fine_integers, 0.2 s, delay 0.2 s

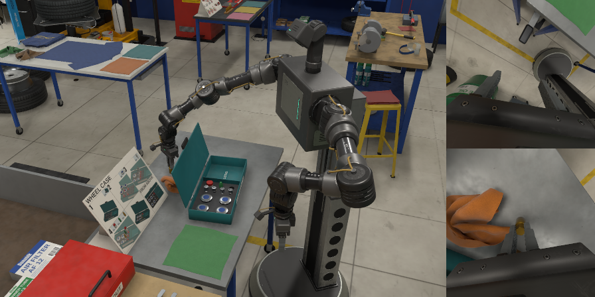R 624 -375 888, 1 0 -100, 36 -93 0, 16. L 330 451 1071, 0 0 -100, -26 -97 0, 79. Base. Camera 773 1464 2168, -19 -82 -54, -97 24 -2
62426,-37481,88779,-30849,-5800,-92,1608,32969,45088,107127,31116,-4150,-44,7923,0,0,0

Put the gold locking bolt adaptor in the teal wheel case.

61951,-38614,92950,-30803,-6079,63,42,32966,45097,107125,31114,-4151,-42,7923,9,-4,4
